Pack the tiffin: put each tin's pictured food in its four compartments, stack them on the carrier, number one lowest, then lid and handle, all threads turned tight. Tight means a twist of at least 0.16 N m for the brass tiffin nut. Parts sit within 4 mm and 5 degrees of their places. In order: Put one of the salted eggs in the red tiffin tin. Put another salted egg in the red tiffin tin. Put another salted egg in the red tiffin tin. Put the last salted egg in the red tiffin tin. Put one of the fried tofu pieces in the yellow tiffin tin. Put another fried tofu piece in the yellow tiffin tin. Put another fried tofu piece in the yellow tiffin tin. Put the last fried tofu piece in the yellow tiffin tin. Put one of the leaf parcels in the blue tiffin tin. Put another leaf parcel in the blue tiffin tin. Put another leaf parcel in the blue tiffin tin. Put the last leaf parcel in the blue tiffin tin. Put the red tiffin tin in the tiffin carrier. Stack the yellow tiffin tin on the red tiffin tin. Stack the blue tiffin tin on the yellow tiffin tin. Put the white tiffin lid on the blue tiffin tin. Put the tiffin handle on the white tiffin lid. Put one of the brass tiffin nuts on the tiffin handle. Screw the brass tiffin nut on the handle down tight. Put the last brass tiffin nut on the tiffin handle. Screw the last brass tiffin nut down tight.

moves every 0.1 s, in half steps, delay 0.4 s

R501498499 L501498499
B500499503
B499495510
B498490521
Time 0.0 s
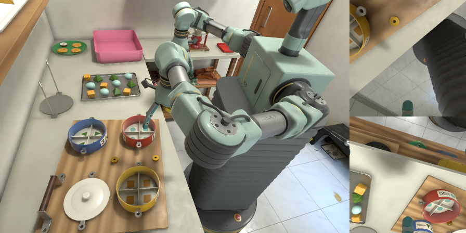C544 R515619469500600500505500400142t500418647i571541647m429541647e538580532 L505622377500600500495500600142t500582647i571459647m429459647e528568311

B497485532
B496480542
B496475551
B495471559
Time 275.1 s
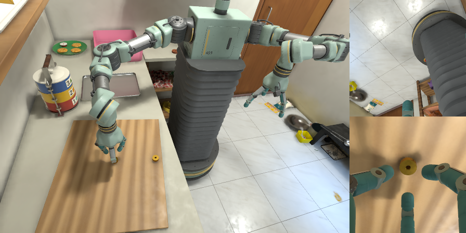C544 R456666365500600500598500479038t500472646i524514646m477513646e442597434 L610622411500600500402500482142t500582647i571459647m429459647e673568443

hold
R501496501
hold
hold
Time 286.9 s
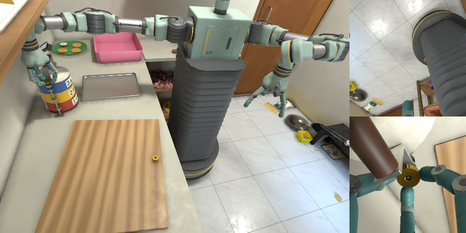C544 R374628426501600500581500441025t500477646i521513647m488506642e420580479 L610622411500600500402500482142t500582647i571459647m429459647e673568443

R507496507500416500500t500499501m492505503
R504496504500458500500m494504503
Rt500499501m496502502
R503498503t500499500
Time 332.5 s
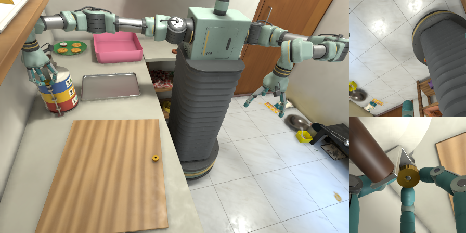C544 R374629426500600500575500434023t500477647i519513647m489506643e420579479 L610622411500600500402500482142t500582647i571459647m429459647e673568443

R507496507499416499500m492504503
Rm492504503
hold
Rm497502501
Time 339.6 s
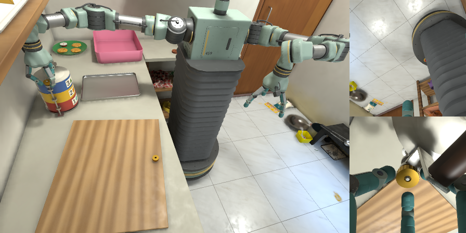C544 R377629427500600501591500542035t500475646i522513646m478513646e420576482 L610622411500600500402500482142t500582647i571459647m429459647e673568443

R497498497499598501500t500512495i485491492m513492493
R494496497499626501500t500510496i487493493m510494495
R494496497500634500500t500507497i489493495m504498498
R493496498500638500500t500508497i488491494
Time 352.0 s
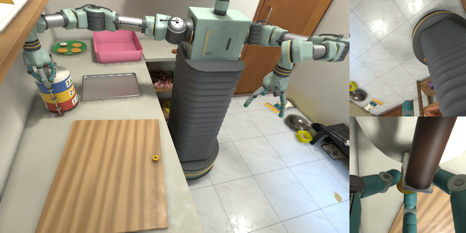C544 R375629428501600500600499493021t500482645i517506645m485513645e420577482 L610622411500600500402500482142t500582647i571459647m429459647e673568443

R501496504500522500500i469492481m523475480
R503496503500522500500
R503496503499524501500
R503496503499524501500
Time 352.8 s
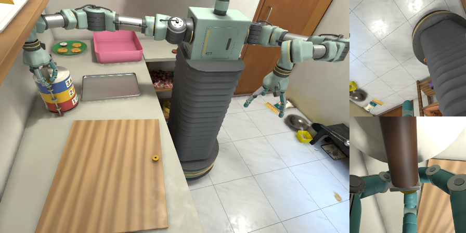C544 R375629428501600500594499467021t500482645i517506645m486513645e420578482 L610622411500600500402500482142t500582647i571459647m429459647e673568443

hold
hold
R501496504t500511495i483495492m514488492
R501496504500498500500t500501500i501498500m501501500
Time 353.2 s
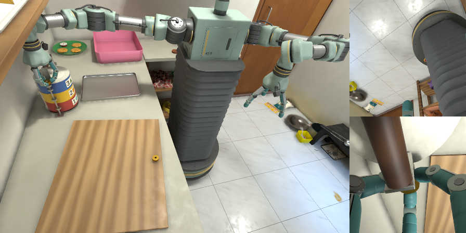C544 R375629428500600500591500458021t500482645i517506645m485512645e420577482 L610622411500600500402500482142t500582647i571459647m429459647e673568443

R501496504500494500500t500499500i502499500m500502500
R501496504500488500500t500497500i502500500m498501500
R503498503500474500500t500496499i502501499m497501499
R503496503500458500500t500492500i506504500m493502500
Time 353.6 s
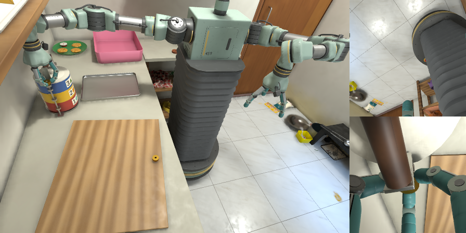C544 R375629428500600500591500458021t500482645i516508645m484511645e420577483 L610622411500600500402500482142t500582647i571459647m429459647e673568443

R503496503500448500500t500493501i507505501m492502501
R503496503500446500500t500494501i505505501m494501501
R503498503500446500500t500497501
R503498503499448501500
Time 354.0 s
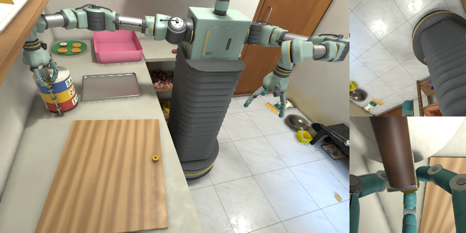C544 R375629428500600500595500468028t500478645i520508645m482514645e420577482 L610622411500600500402500482142t500582647i571459647m429459647e673568443

R503496503499464501500i501501500m499500500
Rt500499500
R501496504
hold
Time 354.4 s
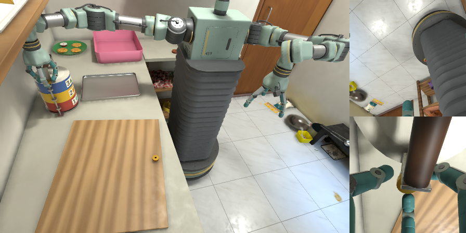C544 R375629428501600500600499502042t500471646i525514646m475515646e420576482 L610622411500600500402500482142t500582647i571459647m429459647e673568443

hold
Rt500504500i497499500m503498500
R500498503t500512500i490495500m510494500
hold
Rt500505500i496498500m504498500
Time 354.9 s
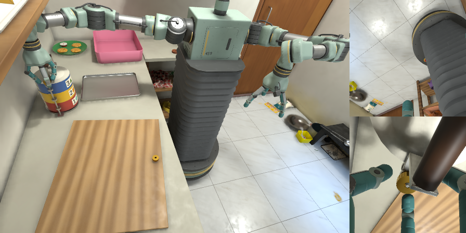C544 R374629428500600500599500514044t500470646i526514646m474515646e420576483 L610622411500600500402500482142t500582647i571459647m429459647e673568443

Rt500505498i493496497m508495496
Rt500511494i485491491m517490490
Rt500513493i482490489m520488488
R501496504500502500500t500514492i481489488m522487487
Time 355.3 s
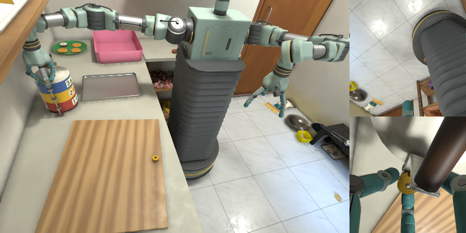C544 R374629428500600500599500513026t500480646i518510646m481511647e420576482 L610622411500600500402500482142t500582647i571459647m429459647e673568443

R501494504500508500500t500516491i478488486m524485484
R501494504500516500500t500518490i475486484m527484482
R501494504500522500500t500519489i474486482m528483480
R501494504500524500500
R503494506500524500500i473487482m526482480
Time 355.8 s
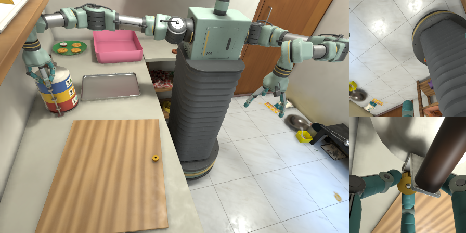C544 R374629428500600500599500513021t500483645i516509645m483511646e420576482 L610622411500600500402500482142t500582647i571459647m429459647e673568443

R503494506500524503500i472488482m525481481
R503494506500524503500
R503494506500524500500i471490482m524479481
R503494506500524500500
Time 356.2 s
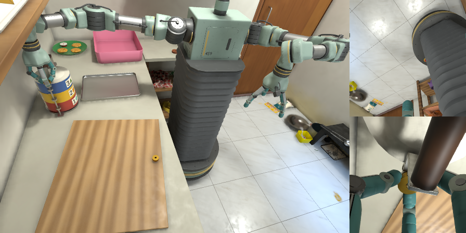C544 R374629428501600500600499500021t500483644i518507645m485512645e420577482 L610622411500600500402500482142t500582647i571459647m429459647e673568443

R501494504500524500500i471492482m523477480
R501494504499522501500
R501494504500522500500i471494482m523475480e500512492
R501494504500522500500i470495483m522473480
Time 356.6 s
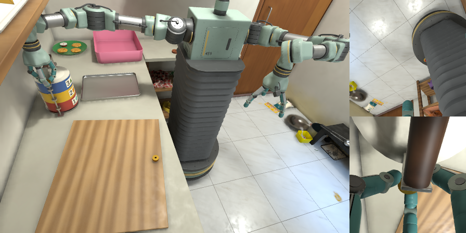C544 R374629428500600500599500486021t500483644i517506644m485514645e420577482 L610622411500600500402500482142t500582647i571459647m429459647e673568443

R503494503500524500500
R503494503500524500500i470498483m521472480
R503494503500524500500
Rt500517490i468499482
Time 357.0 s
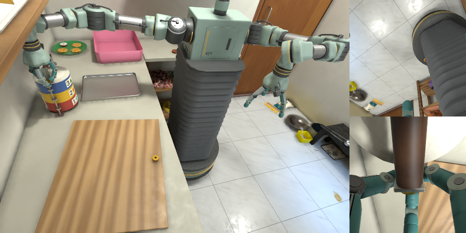C544 R374629428500600500596500473020t500484644i517504644m486515645e420578482 L610622411500600500402500482142t500582647i571459647m429459647e673568443

hold
Ri467501482m523474480
hold
hold
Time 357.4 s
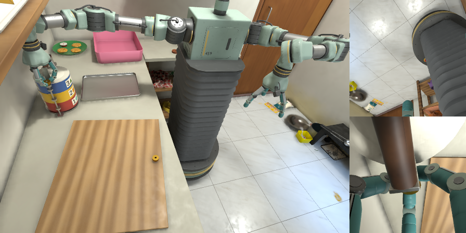C544 R374629428501600500591500459020t500484644i518504644m484512645e420578482 L610622411500600500402500482142t500582647i571459647m429459647e673568443

Rt500509496i483496492m514488492
R506494503500500500500t500501500i500499500m501500500
R506494503500496500500t500498500i501501500m499501500
R504496504500488500500t500498500i502503500m498501500
R503496503500472500500t500497499i502503499m497501499
R503496503499458501500t500493501i505506501m494503500
R503498503499448501500t500491501i505508501m494502500
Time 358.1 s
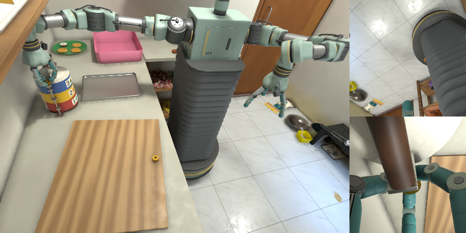C544 R374629428501600500591499459023t500483645i520503645m483513646e420578482 L610622411500600500402500482142t500582647i571459647m429459647e673568443

R503498503499446501500t500492502i504507502m495501501
R503498503500446500500i502505501
R501496504500450500500i501503501m498500501
R501496504500464500500t500499500m499500500
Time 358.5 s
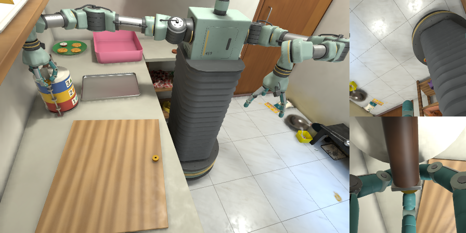C544 R374629428500600500597500477032t500477645i523507645m479515646e420577482 L610622411500600500402500482142t500582647i571459647m429459647e673568443

Rt500499500m499500500
hold
Ri500501500
hold
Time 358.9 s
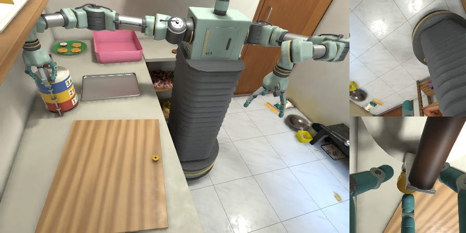C544 R374629428500600500600500506042t500471646i525513646m475515647e420577482 L610622411500600500402500482142t500582647i571459647m429459647e673568443

Rt500503500i496498500m504498500
Rt500511500i490494500m510494500
R501498501t500511500i490494500m510494500
Rt500502500i497498499m504498499
Rt500508496i488493493m513492493
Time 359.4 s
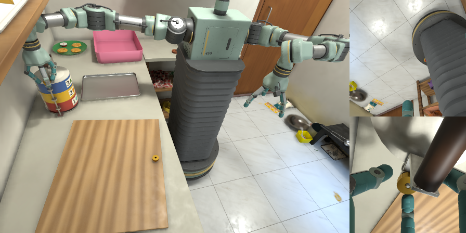C544 R374629428500600500599500514042t500471646i525514646m475515647e420576482 L610622411500600500402500482142t500582647i571459647m429459647e673568443

Rt500514492i479488487m521487486
Rt500520490i474485483m527484482
Rt500519490i472485481m528483480
R501494504500502500500
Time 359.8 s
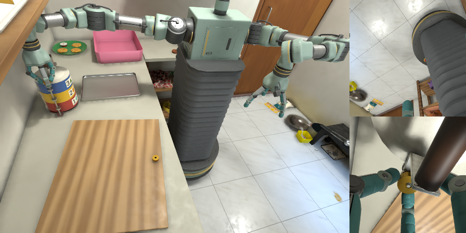C544 R374629428500600500599500514026t500479646i518510646m481511647e420577482 L610622411500600500402500482142t500582647i571459647m429459647e673568443

R501494504500510500500
R501494504500518500500
R501494504499522501500
R501494504499524501500
R501494504499524501500
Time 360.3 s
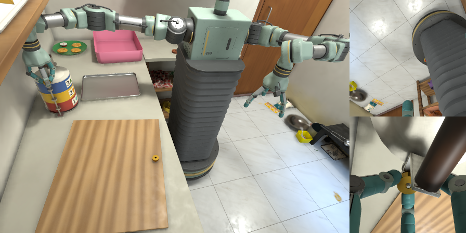C544 R374629428501600500599499514021t500483644i516509645m483510645e420577482 L610622411500600500402500482142t500582647i571459647m429459647e673568443

R500494506500524500500i471488481
R500494506501524501500
R500496506501524501500t500519489i469490480m524480481
R503494506500524500500
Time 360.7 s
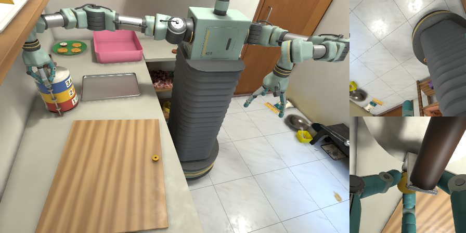C544 R374629428500600500600500500021t500483644i517507645m485512645e420577482 L610622411500600500402500482142t500582647i571459647m429459647e673568443

R501494504500524500500m523477481
R501494504500524500500t500518490i469492481m523476481
R501494504499524501500
R501494504499524501500i469494481m522474480
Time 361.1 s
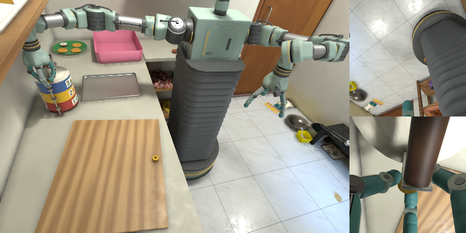C544 R374629428500600501599500486021t500483644i518506645m486514645e420577482 L610622411500600500402500482142t500582647i571459647m429459647e673568443

R501494504499524501500i468496481m522473480
R500494503500524500500
R500494503500522500500i468498481m520471480
R501496501500516500500
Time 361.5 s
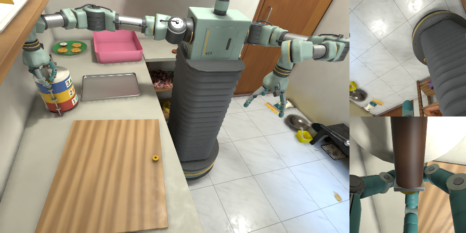C544 R374629428500600500597500474020t500483644i517504644m486515645e420577482 L610622411500600500402500482142t500582647i571459647m429459647e673568443

R503494503i468500482m519469480
hold
Rt501518490i467502482m520468479
Rt501517490m524474479
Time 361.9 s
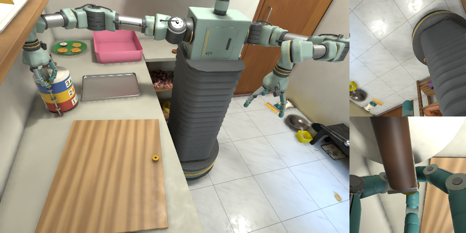C544 R374629428500600500592500460020t500483644i517503644m487516645e420577482 L610622411500600500402500482142t500582647i571459647m429459647e673568443

hold
Rt501517490i466503481
hold
hold
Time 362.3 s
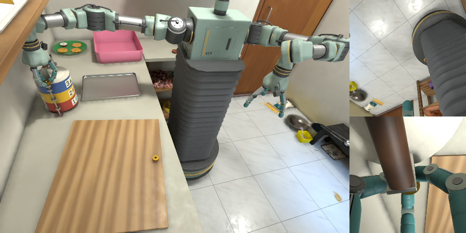C544 R374629428500600500591500459020t500484644i517503644m482510646e420577482 L610622411500600500402500482142t500582647i571459647m429459647e673568443

Rt500509496i481498491m515488492
Rt500499500i500499500m501500500
Rt500498500i501501500m499500500
R503496503t500498500i502502500m498500500
Rt500497500i502503500m497501500
Rt500492501i507508501m493503500
R503498503t500490501i508510501m493504500
Rt500492501i506509501m495503500
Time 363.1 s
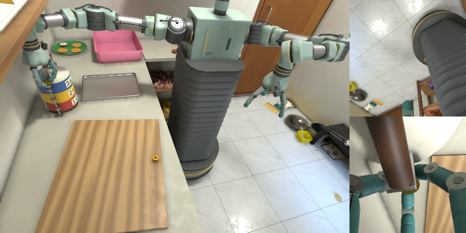C544 R374629428500600500591500458025t500481644i520503645m480511646e420577482 L610622411500600500402500482142t500582647i571459647m429459647e673568443

Rt500496501
Rt500498501
hold
hold
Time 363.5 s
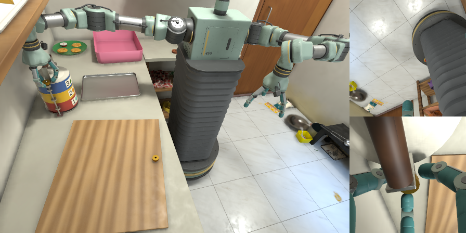C544 R374629428500600500591500458043t500471645i526512646m474514646e420577482 L610622411500600500402500482142t500582647i571459647m429459647e673568443

hold
R503496503500498500500i500501500
R503496503500494500500
R503498503500490500500
R503498503500490500500
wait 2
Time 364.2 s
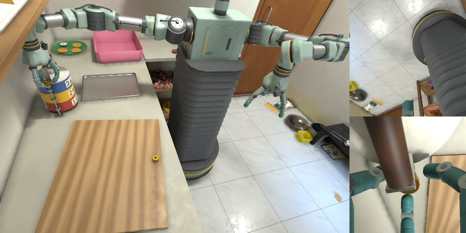C544 R374629428500600500591500458046t500469646i527515646m473515646e420577481 L610622411500600500402500482142t500582647i571459647m429459647e673568443

hold
R503490503499496501500e499510496
R503482500499490501500e502508493
R506472492500484500500
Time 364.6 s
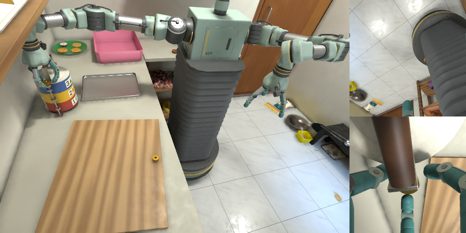C544 R374629428500600500593500463046t500469646i527515646m473515646e420577481 L610622411500600500402500482142t500582647i571459647m429459647e673568443

R513468482500480500500
R530474468500480500500
R549486456500484500500
R575502451500488500500
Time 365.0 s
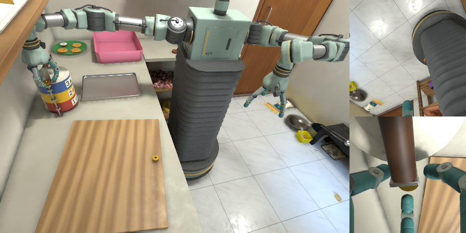C544 R374627428500600500595500468046t500469646i527515646m473515646e420578481 L610622411500600500402500482142t500582647i571459647m429459647e673568443

R595514451500492500500
R610522453500492500500
R617524455500492500500
R619524453499492499500
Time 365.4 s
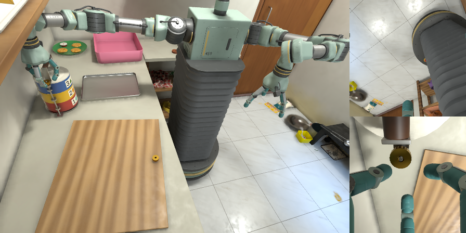C544 R380624421500600500597500477046t500469646i527515646m473515646e420578478 L610622411500600500402500482142t500582647i571459647m429459647e673568443

R619526453499492499500
R619526453499492499500
R620526455500492500500
R620526455500492500500
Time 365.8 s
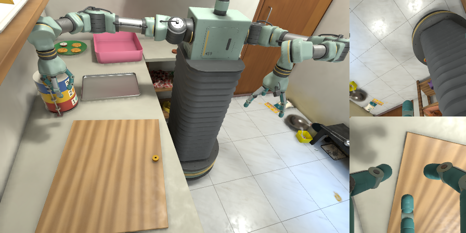C544 R402629411500600501599501483046t500469646i527515646m473515646e420579478 L610622411500600500402500482142t500582647i571459647m429459647e673568443

R620526455499494499500
R619526453499494499500
R619524453499492499500
R619524453500492500500e530538424
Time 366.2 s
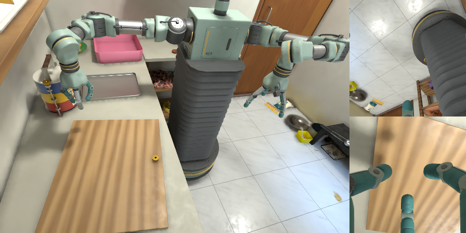C544 R420633403499600500599501487046t500469646i527515646m473515646e421581474 L610622411500600500402500482142t500582647i571459647m429459647e672568443

R619524453500492500500e536534422
R619524453500492500500
R619526453500492500500
R620526455499492499500
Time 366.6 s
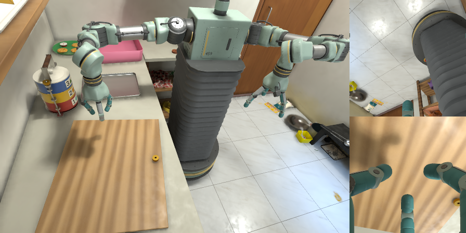C544 R444639392500600500600500492046t500469646i527515646m473515646e425590460 L610622411500600500402500482142t500582647i571459647m429459647e672568443

R620526455499492499500
R617524455500492500500
R617524455500492500500
R609522457500492500500
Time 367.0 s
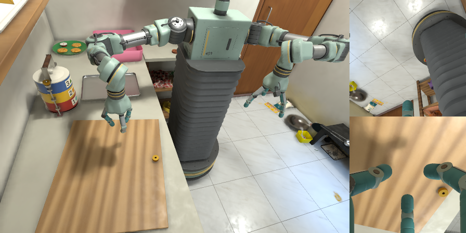C544 R466645383500600500600500497046t500469646i527515646m473515646e434596445 L610622411500600500402500482142t500582647i571459647m429459647e672568443

R597520463
R573514472499496499500
R551508484
R527504494
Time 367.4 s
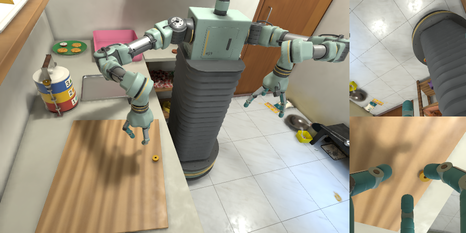C544 R484649375500600501600500502046t500469646i527515646m473515646e443600434 L610622411500600500402500482142t500582647i571459647m429459647e672568443

hold
hold
hold
R500514503500498500500t500503500i497499500m503499500
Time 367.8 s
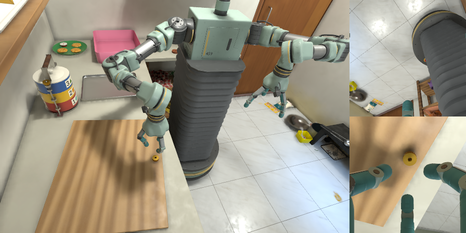C544 R497652370500600500600500504046t500469646i527515646m473515646e453603425 L610622411500600500402500482142t500582647i571459647m429459647e672568443

R500538503t500502499m504498499
R500570503t500507498i491495497m510495497
R501588501499500501500t500501500i499499500m502499500
R501588501t500506499i493496498m507496498
R501572501499498501500t500497502i503501502m497502502
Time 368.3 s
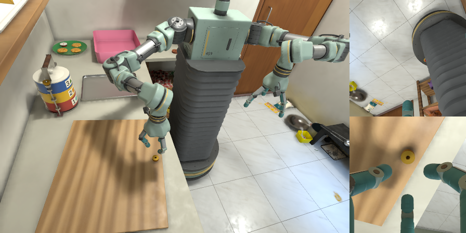C544 R498653370501600500600499505045t500470646i527515646m473515646e454604424 L610622411500600500402500482142t500582647i571459647m429459647e672568443

R500546503t500498501m497502501
R501524504
R503508503
hold
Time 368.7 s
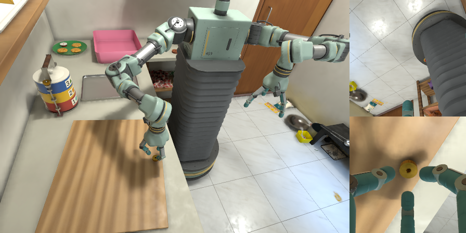C544 R498669370500600500600500505031t500475645i520512645m481511645e455614426 L610622411500600500402500482142t500582647i571459647m429459647e672568443

hold
hold
Rt500504500i496498500m503498500
Rt500511500i491495500m509495500
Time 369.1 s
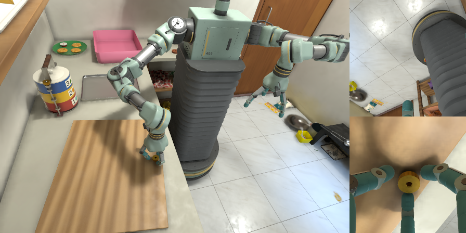C544 R498674370500600500600500506039t500472647i524513647m477513646e456616427 L610622411500600500402500482142t500582647i571459647m429459647e672568443

Rt500504499i494497498m505497499
Rt500502500i498499500m502499500
Rt500502499i497499499m502499499
Rt500509497i490495496m509495496
Rt500514495i483491492m516491492
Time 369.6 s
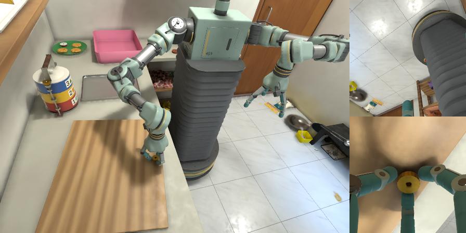C544 R498674370500600500600500506028t500479647i519511647m481511647e456616427 L610622411500600500402500482142t500582647i571459647m429459647e672568443

Rt500515494i481489490m519489490
hold
Ri483490490
hold
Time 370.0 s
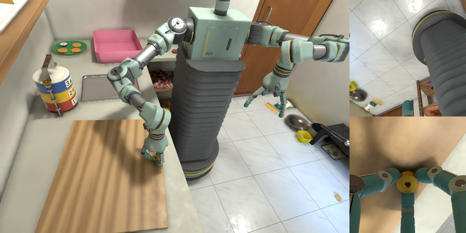C544 R498675370500600500600500506022t500481646i516510646m483510646e456616427 L610622411500600500402500482142t500582647i571459647m429459647e672568443

Rt500514493
hold
hold
R500488503
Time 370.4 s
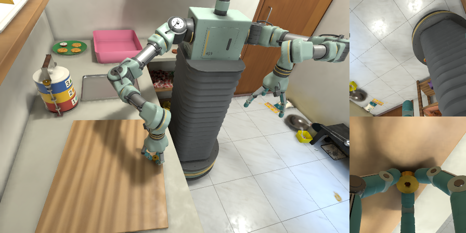C544 R498675370500600500600500506021t500481646i516509646m484510646e456616427 L610622411500600500402500482142t500582647i571459647m429459647e672568443

R500478503
R500452503
R500430503
R493406510500502500500
R483398522500504500500
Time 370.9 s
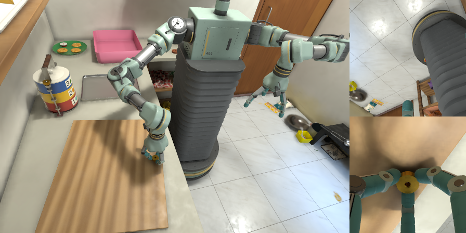C544 R498674370500600500600500506021t500482646i516509646m484510646e456615427 L610622411500600500402500482142t500582647i571459647m429459647e672568443

R466402543500508500500
R450414561500512500500
R434426579500516500500
R424434589500516500500
